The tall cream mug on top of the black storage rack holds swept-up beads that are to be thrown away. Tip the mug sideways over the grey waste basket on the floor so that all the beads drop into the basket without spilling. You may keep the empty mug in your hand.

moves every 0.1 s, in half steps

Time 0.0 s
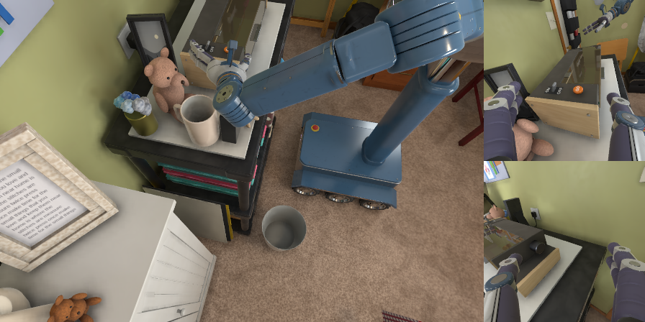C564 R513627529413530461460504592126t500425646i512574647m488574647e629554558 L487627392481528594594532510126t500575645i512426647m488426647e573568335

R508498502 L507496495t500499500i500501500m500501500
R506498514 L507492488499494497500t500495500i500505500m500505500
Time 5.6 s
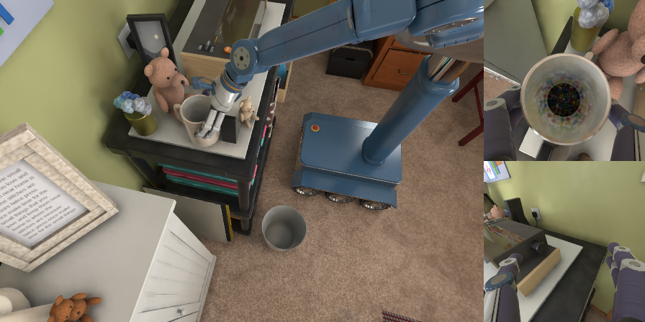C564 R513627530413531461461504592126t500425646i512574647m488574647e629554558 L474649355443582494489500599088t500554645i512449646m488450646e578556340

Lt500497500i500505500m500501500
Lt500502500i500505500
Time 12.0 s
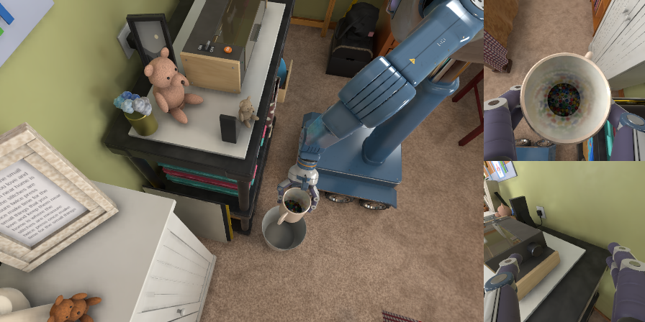C564 R504628532419532451451507587126t500425646i512574647m488574647e616554552 L545722319485582445403499526082t500551646i512452646m488452646e567595330

R506498505 L504554493501538498500
R506498505500500500500 L505558491499538497500
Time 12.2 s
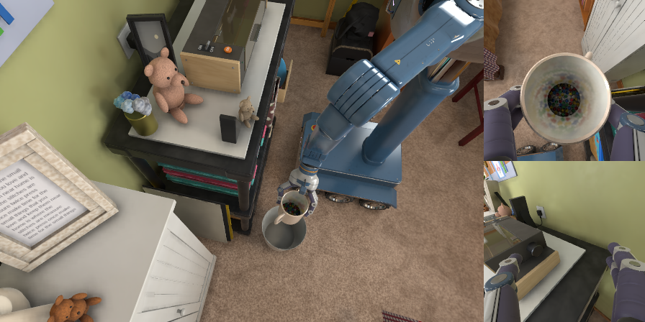C564 R504628532419532451450507587126t500425646i512574647m488574647e616554552 L545729318478582447408500539082t500551646i512452646m488452646e564600333

R504498505 L504562488498536499500
L502564488500536500500
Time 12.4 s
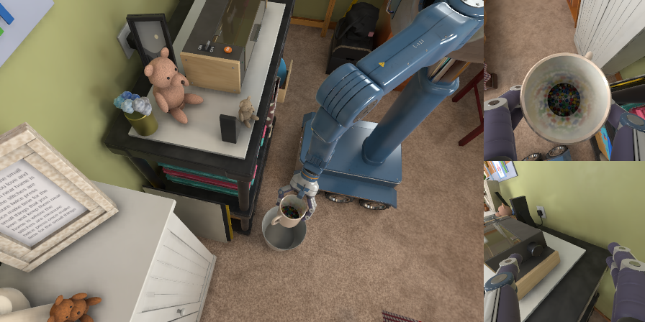C564 R504628532419532451450507586126t500425646i512574647m488574647e616554552 L544737317471582451414501552082t500551646i512452646m488452646e560606338

R504496505500500500500 L498558490500532500500
L497548492501526503500
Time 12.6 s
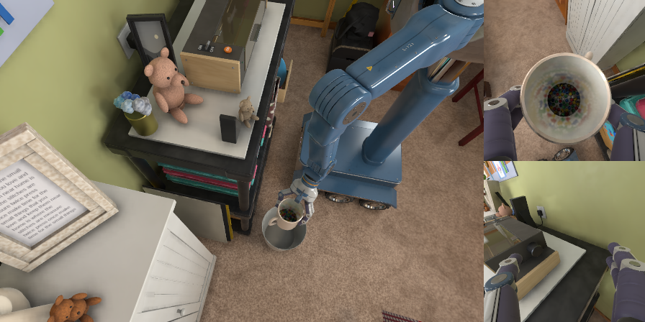C564 R504628532420532450450507586126t500425646i512574647m488574647e616554552 L543743317466582454421501561082t500551646i512452646m488452646e558613341

L500532496501518503500
R506498505 L502518496499510502500
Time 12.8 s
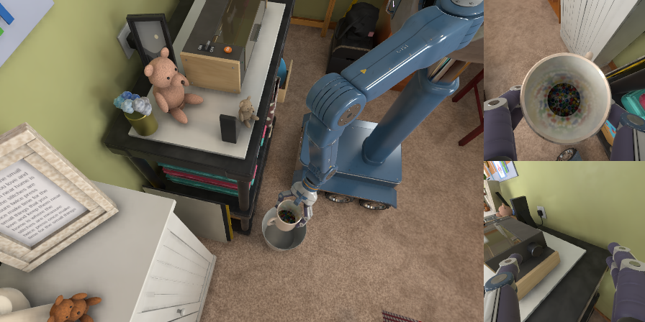C564 R504628532420532450450507586126t500425646i512574647m488574647e616554552 L543747316462582457425500566082t500551646i512452646m488452646e558618344

L502506496499504502500
hold
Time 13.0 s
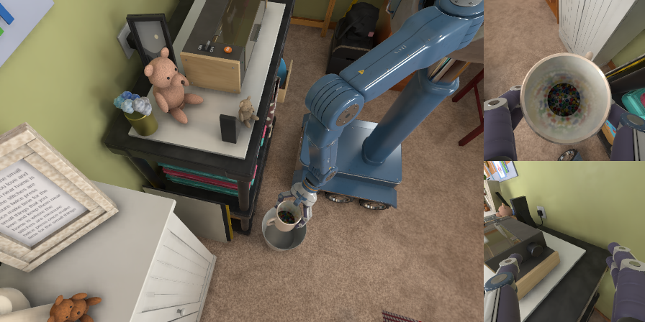C564 R504628532420532450450507586126t500425646i512574647m488574647e616554552 L543748316461582457425500566082t500551646i512452646m488452646e558620345

hold
L504494500500500500500
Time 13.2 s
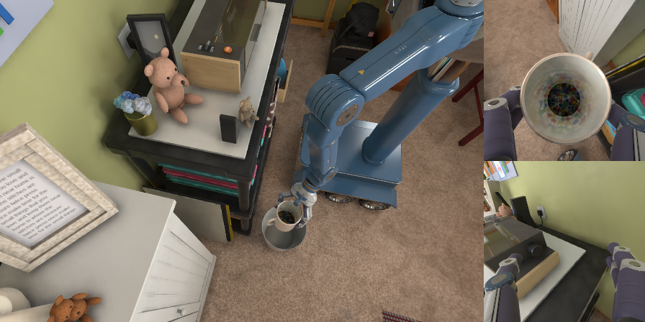C564 R504628532420532450450507586126t500425646i512574647m488574647e616554552 L543748316461582457425499566082t500551646i512452646m488452646e558620344

hold
hold
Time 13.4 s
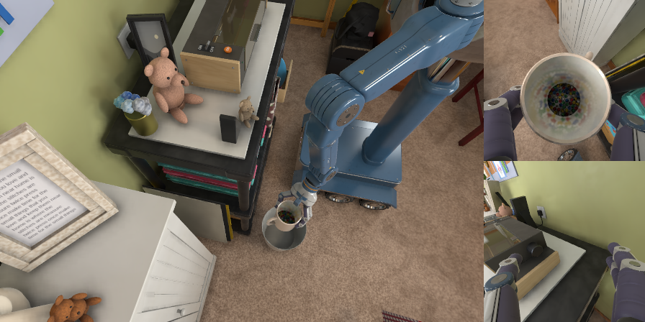C564 R504628532420532450450507586126t500425646i512574647m488574647e616554552 L543748316461582457425499566082t500551646i512452646m488452646e558620344

L504496497
R511496506
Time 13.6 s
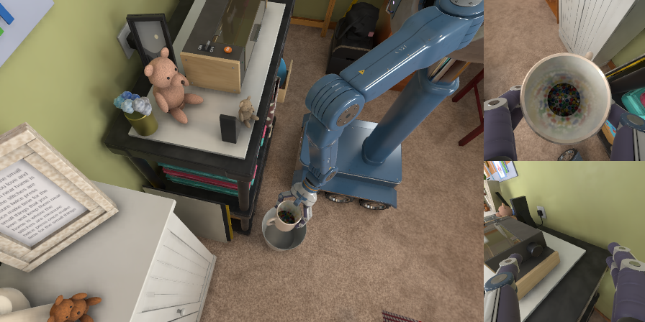C564 R504628532420532450450507586126t500425646i512574647m488574647e616554552 L543748316461582457425499566082t500551646i512452646m488452646e558620344

hold
hold
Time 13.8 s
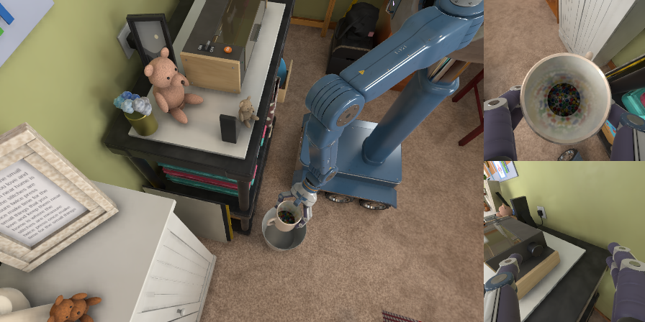C564 R504628532419532450450507586126t500425646i512574647m488574647e617554552 L543748316461582457425499566082t500551646i512452646m488452646e558620344

hold
hold
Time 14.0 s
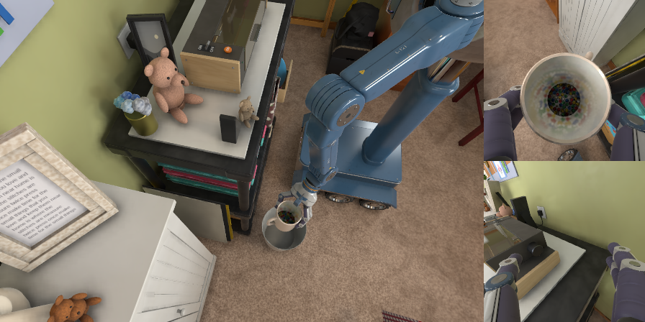C564 R504628532419532450450507586126t500425646i512574647m488574647e617554552 L543748316461582457425499566082t500551646i512452646m488452646e558620344

hold
R507496504 L503500499
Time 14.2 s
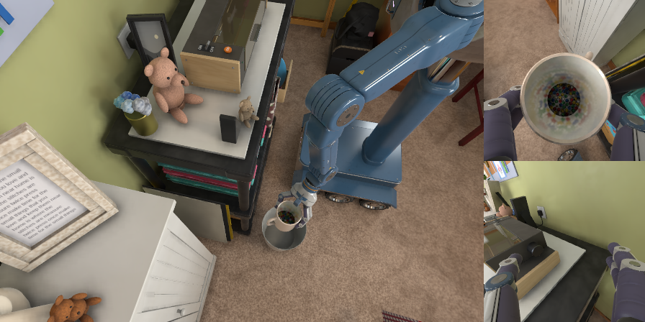C564 R504628532420532450450507586126t500425646i512574647m488574647e617554552 L543748316461582457425499566082t500551646i512452646m488452646e558620344

Re457516479 L503502499e491512518
L504506500e491516518
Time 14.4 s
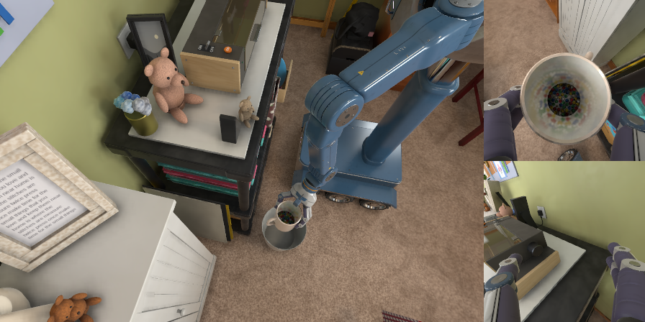C564 R504628532420532450450507586126t500425646i512574647m488574647e617554552 L543749316461582457425499566082t500551646i512452646m488452646e558621345

Re459520479 L504508500e492518516
Re459520479 L503510499e491520518
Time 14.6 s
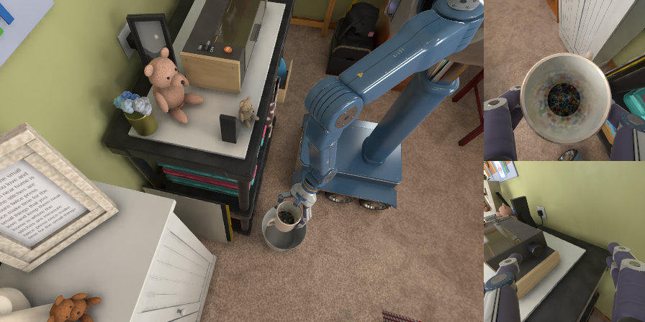C564 R504628532420532450450507586126t500425646i512574647m488574647e618555552 L543750316461582457425499566082t500551646i512452646m488452646e558622344

Re462522478 L504514497e492524516
Re462524478 L504518497e491528518
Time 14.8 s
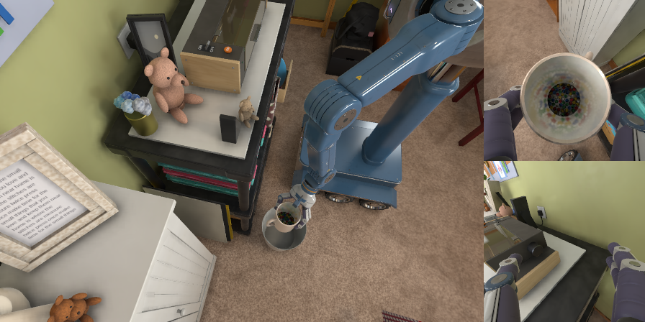C564 R504628532420532450450507586126t500425646i512574647m488574647e619557552 L543753316461582457425500566082t500551646i512452646m488452646e558624344

Re462526478 L504522500e491530518
Re465526477 L503524499e491534518
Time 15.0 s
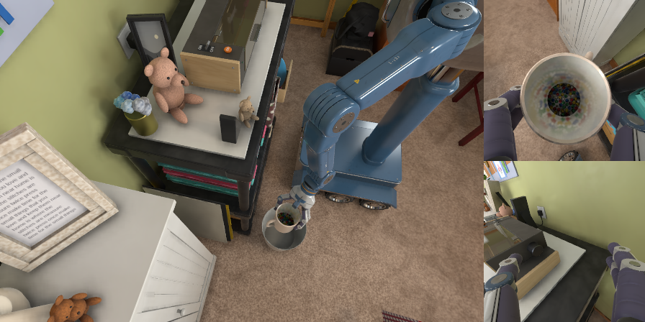C564 R504628532420533450450507586126t500425646i512574647m488574647e620558552 L543756316462582457425500566082t500551646i512452646m488452646e558627345

Re465528477 L503526499e492534516
R507494504500500500500e466530475 L503528499e492538516
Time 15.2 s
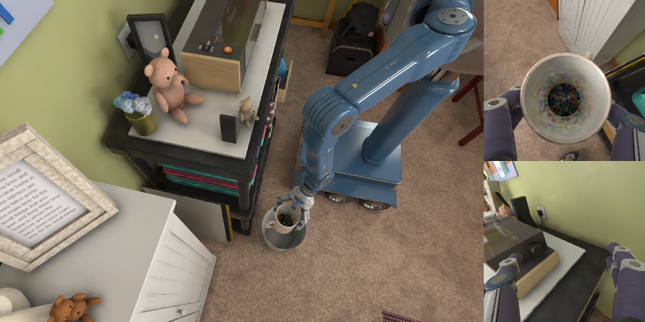C564 R504628532420533450450507586126t500425646i512574647m488574647e621560551 L543759316462582457425500566082t500551646i512452646m488452646e558630344

R507496504e466530475 L504530500e492540516
Re466532475 L504532497e492542516
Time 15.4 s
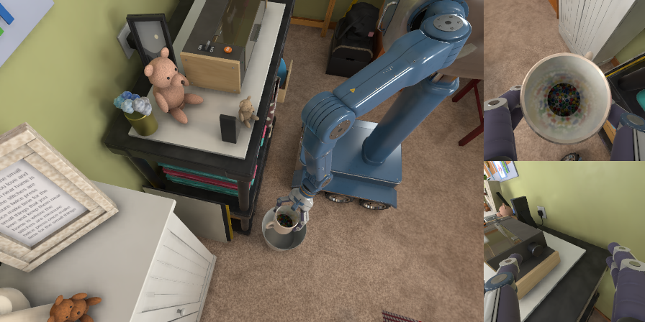C564 R504628532420533450449507586126t500425646i512574647m488574647e623563551 L543763316461582457425500566082t500551646i512452646m488452646e558634344

Re464532474 L503534499e492544516
R505496503e466534475 L503536499e491546518
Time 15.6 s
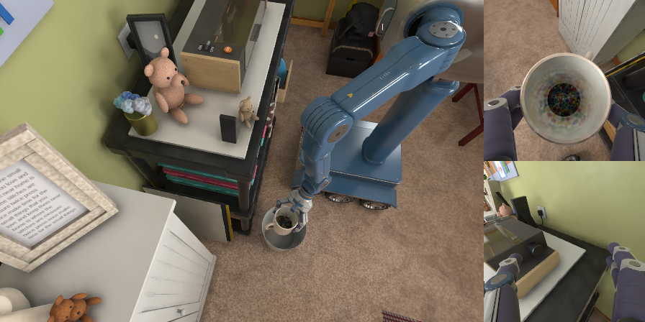C564 R504628532420533450450507586126t500425646i512574647m488574647e625565550 L543767316462582457425500566082t500551646i512452646m488452646e558638345

Re464534474 L503538499e491548518
Re466536475 L504540500e491550518
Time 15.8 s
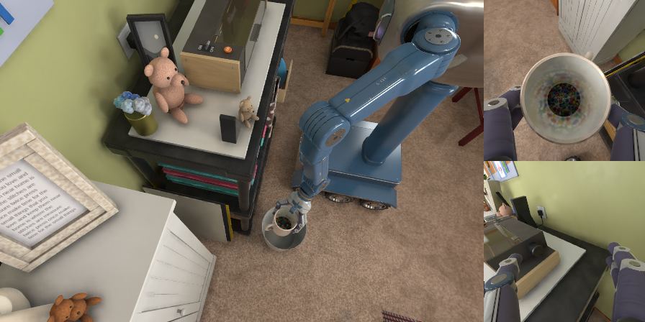C564 R504628532420533450450507586126t500425646i512574647m488574647e626568549 L543772316462582457425500566082t500551646i512452646m488452646e558643345

Re466536475 L504540500e491550518
Re463536476 L503540499e491550518
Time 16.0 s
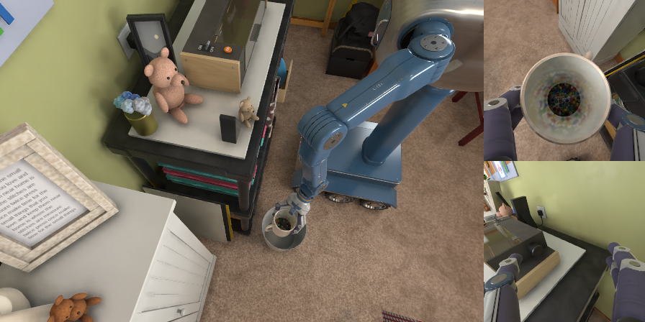C564 R504628532420533450450507586126t500425646i512574647m488574647e628571548 L543777316461582457425500566082t500551646i512452646m488452646e557648345

Re463536476 L503542499e492552519
Re463538476 L503542499e492552519
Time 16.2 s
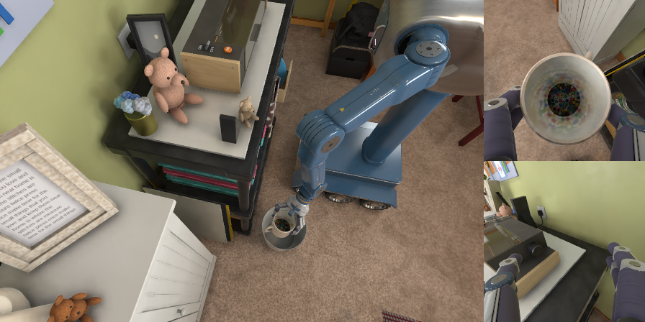C564 R504628532420533450450507586126t500425646i512574647m488574647e629575547 L543782316461582457425500566082t500551646i512452646m488452646e557653345

Re461538475 L504542497e492552519
Re460536477 L503542499e492552519
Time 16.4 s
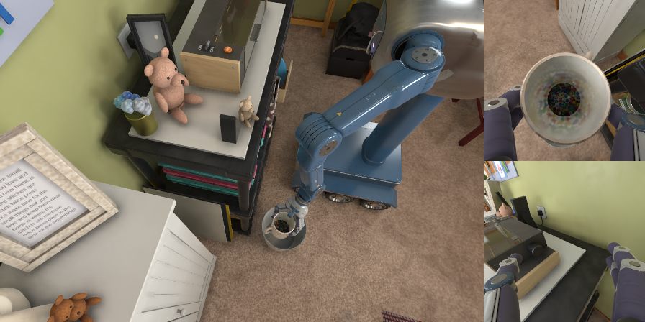C564 R504628532420533450450507586126t500425646i512574647m488574647e630578545 L543787316461582457425500566082t500551646i512452646m488452646e557658346

Re460538477 L503540499e493550517
R505498503e460540477 L503538499e493548514
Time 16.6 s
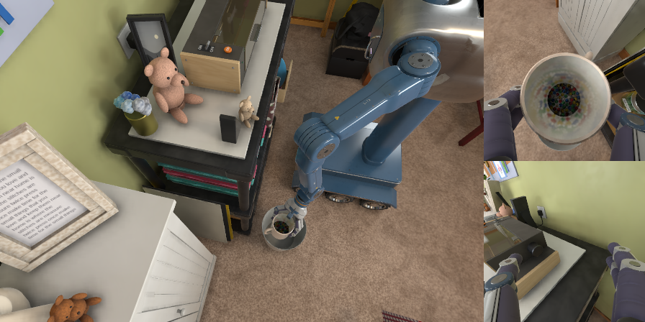C564 R504628532420533450450507586126t500425646i512574647m488574647e631581544 L543792316461582457425500566082t500551646i512452646m488452646e557663346

Re459540479 L503538499e493548514
Re459540479 L503538499e493546514
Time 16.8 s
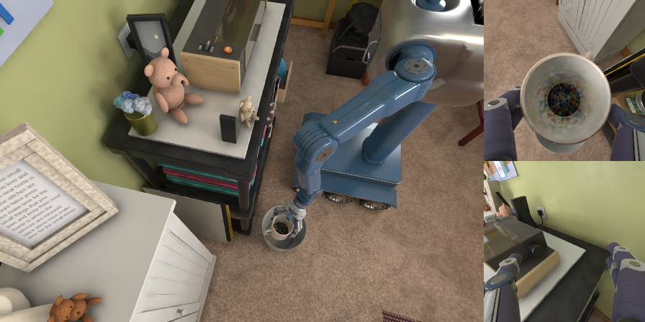C564 R504628532420533450450507586126t500425646i512574647m488574647e632585543 L543797316462582457425500566082t500551646i512452646m488452646e557668346

Re459540479 L503536499e493546512
Re458542480 L503534499e494544511
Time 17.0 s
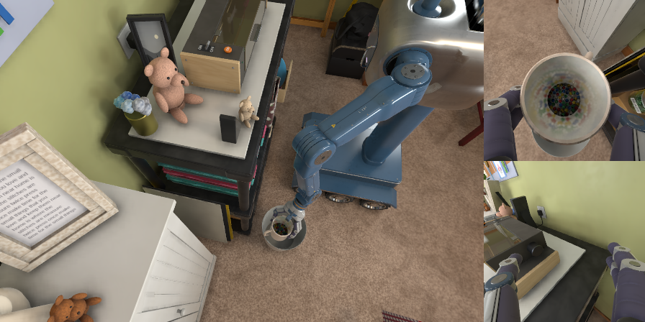C564 R504628532420533450450507586126t500425646i512574647m488574647e632588541 L543801316462582457425500566082t500551646i512452646m488452646e557672346

Re457542479 L504532500e494542511
Re456542481 L503530499e495540509
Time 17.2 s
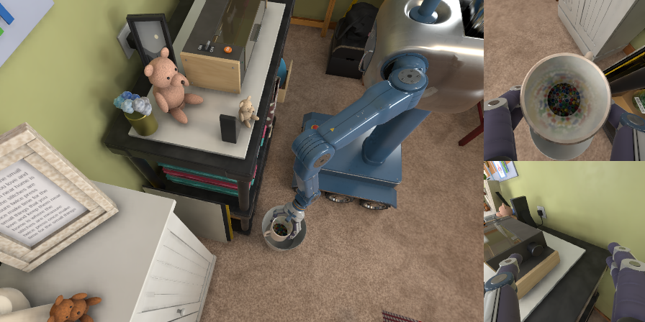C564 R504628533420533450450507586126t500425646i512574647m488574647e633592540 L543805316462582457425500566082t500551646i512452646m488452646e557676346

Re456542481 L503530499e494538508
R506498501e456540484 L503528499e494538511
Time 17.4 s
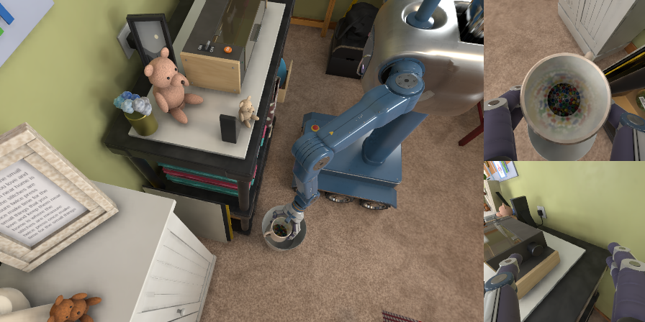C564 R504628533420533450450507586126t500425646i512574647m488574647e633595538 L543809316462582457425500566082t500551646i512452646m488452646e557680345

Re455534487 L503524499e493534512
Re454530489 L503520499e493530514
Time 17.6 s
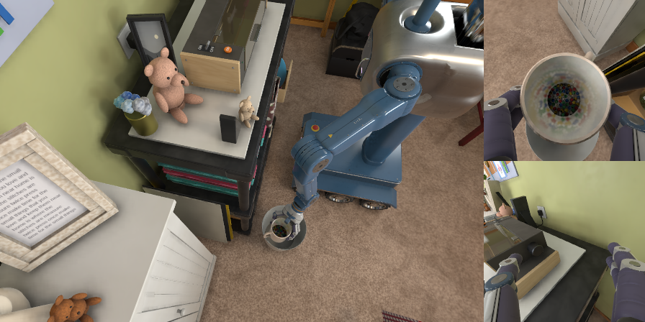C564 R504628532420533450450507586126t500425646i512574647m488574647e633598537 L543812316462582457425500566082t500551646i512452646m488452646e558683345

Re454528489 L503518499e492530516
Re453528491 L503516499e492528516
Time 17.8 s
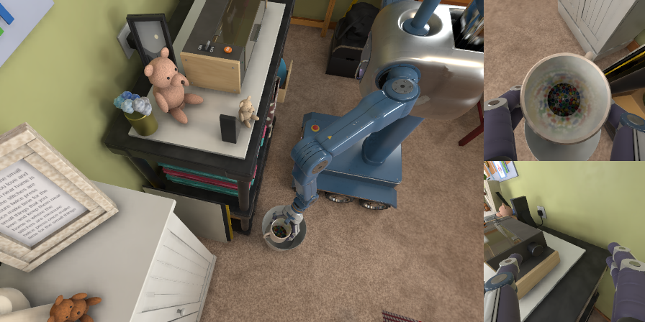C564 R504628533420533450450507586126t500425646i512574647m488574647e633600537 L543814316461582457425500566082t500551646i512452646m488452646e558686345

Re455526492 L502514501e492524516
R506500501 L502510501e492522516
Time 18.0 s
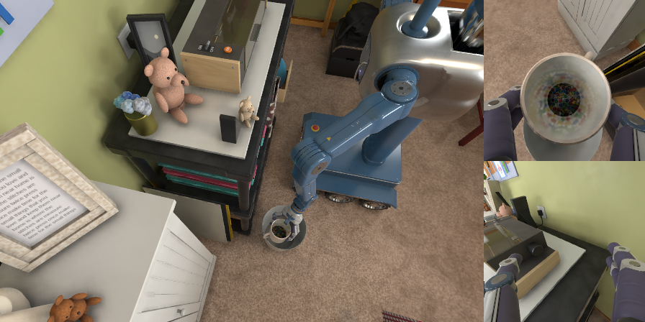C564 R504628532420533450450507586126t500425646i512574647m488574647e633602536 L543816316462582457425500566082t500551646i512452646m488452646e557688345

L503506499e492518516
L503504499e494516515
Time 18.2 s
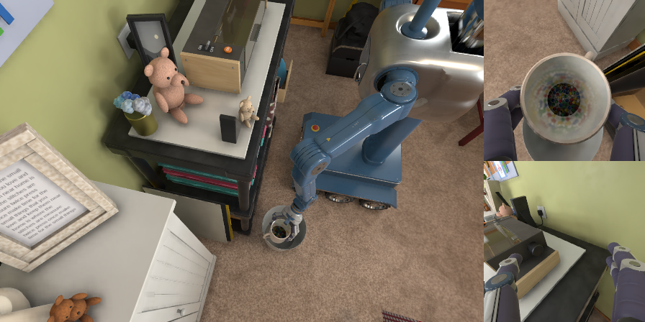C564 R504628533420533450450507586126t500425646i512574647m488574647e633603536 L543817316461582457425500566082t500551646i512452646m488452646e557689345

hold
hold
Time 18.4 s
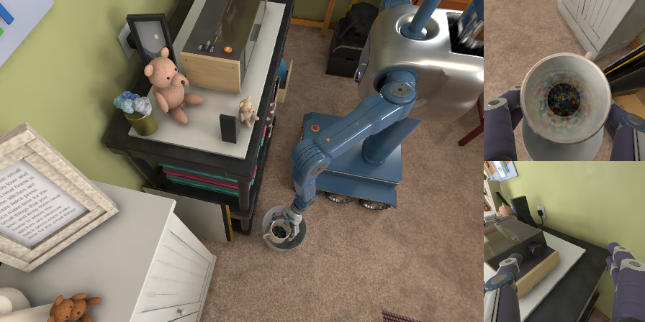C564 R504628532420533450450507586126t500425646i512574647m488574647e633603536 L543817316461582457425500566082t500551646i512452646m488452646e557689345

hold
L503496499498502499500
L503496499494512495500
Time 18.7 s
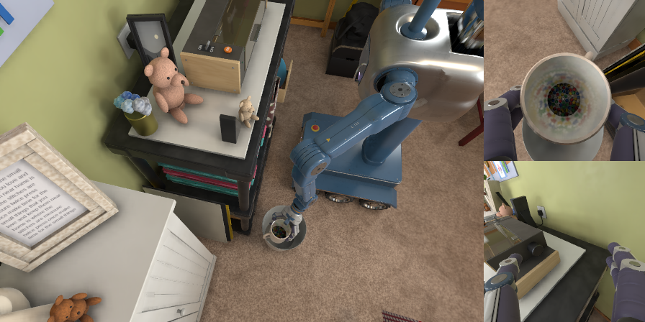C564 R504628532420533450450507586126t500425646i512574647m488574647e633603536 L543817316462582457426500567082t500551646i512452646m488452646e557689345

L503496499489526487500
L503498499480542478500
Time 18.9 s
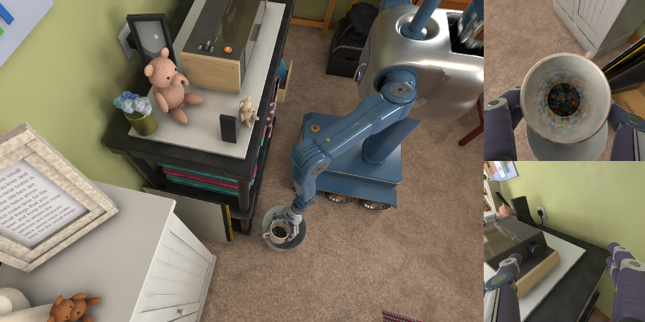C564 R504628532420533450450507586126t500425646i512574647m488574647e633603536 L543817316461582457432506573082t500551646i512452646m488452646e558689345

L503496499473558470500
L503496499467570464500
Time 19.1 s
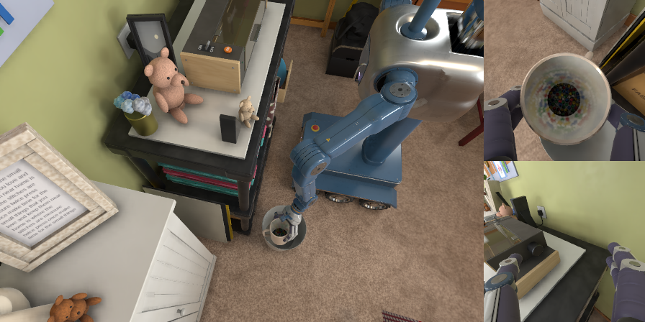C564 R504628532420533450450507586126t500425646i512574647m488574647e633603536 L543817316461582457451521585082t500551646i512452646m488452646e557689345

L503496499462580460500
L503496499460584456500
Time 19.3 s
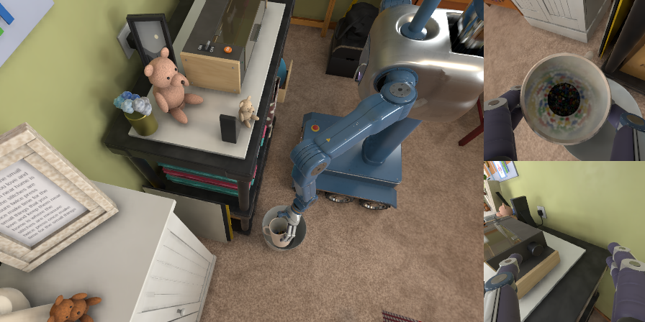C564 R504628532420533450450507586126t500425646i512574647m488574647e633603536 L543817316461582457482538591082t500551646i512452646m488452646e558689345

L503496499458584455500
L502496501459586454500
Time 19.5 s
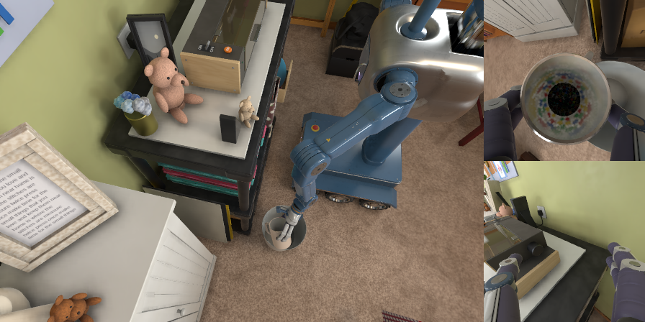C564 R504628532420533450450507586126t500425646i512574647m488574647e633603536 L543817316461582457518552583082t500551646i512452646m488452646e557689345

L503496499461584454500
L501496498461584457500
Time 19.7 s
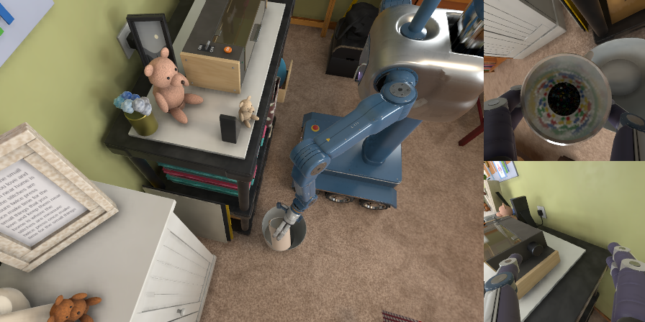C564 R504628533420533450450507586126t500425646i512574647m488574647e633603536 L543817316462582457550557565082t500551646i512452646m488452646e557689345

L501496498461580459500
L503496499465570464500
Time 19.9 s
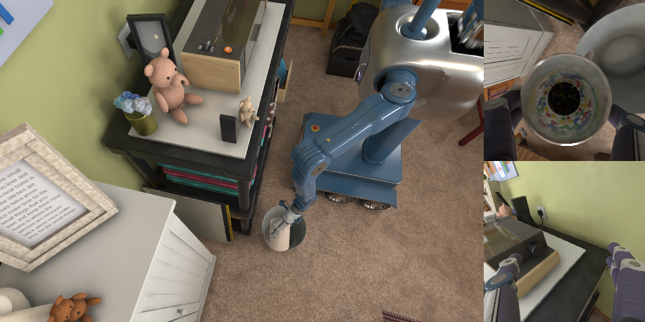C564 R504628532420533450450507586126t500425646i512574647m488574647e633603536 L543817316461582457575555537082t500551646i512452646m488452646e557689345

R504498502 L503496499471562469500
L503496499475550474500
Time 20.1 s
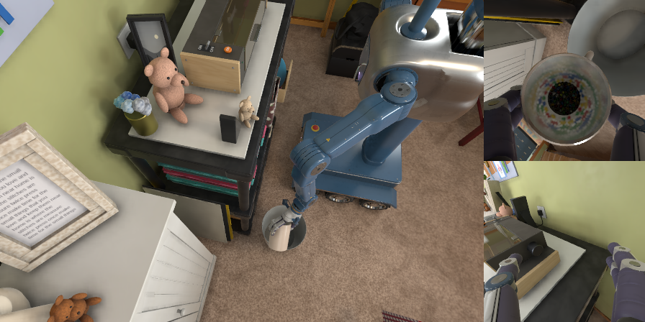C564 R504628533420533450450507586126t500425646i512574647m488574647e633603536 L543817316461582457587548512082t500551646i512452646m488452646e558689345

L503496499479540480500
L504496500476530485500
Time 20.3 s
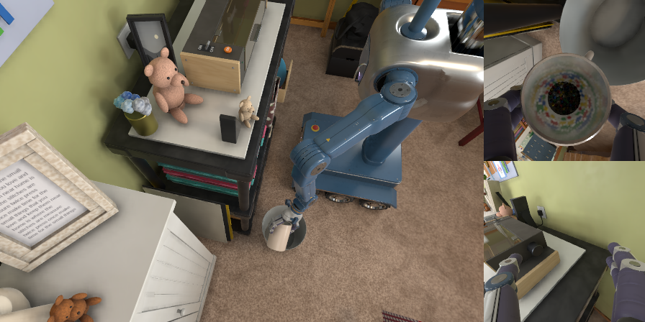C564 R504628533420533450450507586126t500425646i512574647m488574647e633603536 L543817316461581457591541494082t500551646i512452646m488452646e557689345

L508498497471524494500
L510498498466520500500
